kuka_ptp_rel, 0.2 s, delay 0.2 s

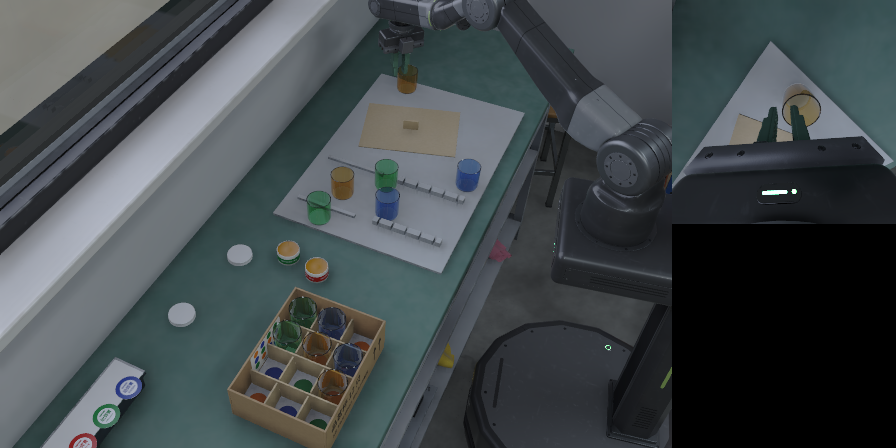R joints 35 76 30 0 74 20, 629 -475 899, 0 0 -100, -81 -58 0, 18. Torso joints 535. Base. Camera 311 1194 2066, 20 -66 -72, -96 -28 -1

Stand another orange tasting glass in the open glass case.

PTP_REL {A1 -0.01, A2 0.01, A3 0.07, A4 0.00, A5 -0.08, A6 0.01}
